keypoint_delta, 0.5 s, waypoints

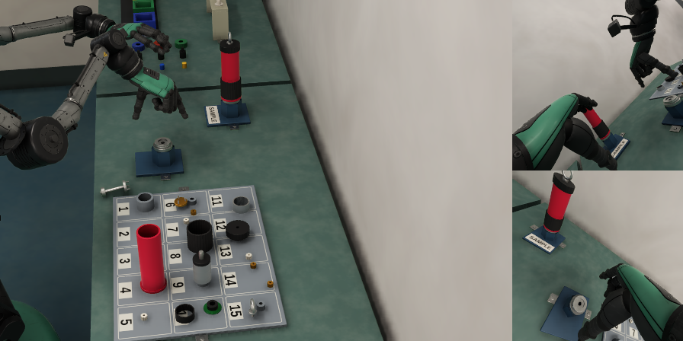R -229 1051 1726, -1 100 0, 100 1 4, 71, tips 15 -12 123, 15 104 124, 7 43 75, -10 40 66, -22 39 60. L -278 1030 1956, 64 70 -32, -63 71 31, 96, tips 15 12 123, 21 -106 124, 4 -106 125, -12 -107 122, -28 -104 102. Base. Camera 1184, 0 58 82, 100 0 0

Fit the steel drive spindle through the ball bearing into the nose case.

R498489489516494483448503506t500524490i500480492m500500500r500500499l500500500 L500500500 B500500500
